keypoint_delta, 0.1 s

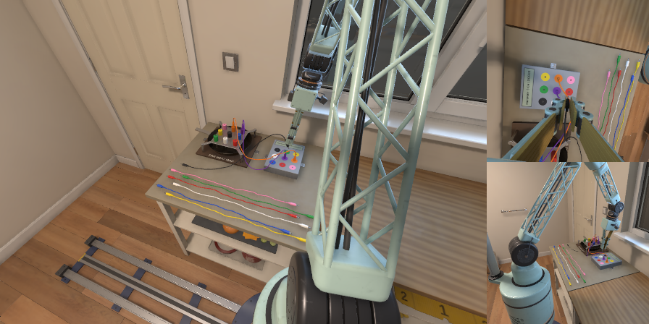R 213 576 724, -15 98 -12, -34 -17 -92, 10. Base. Camera 1560, 0 71 71, 100 0 0

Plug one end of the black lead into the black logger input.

R518509517450488525457494544 B500500500
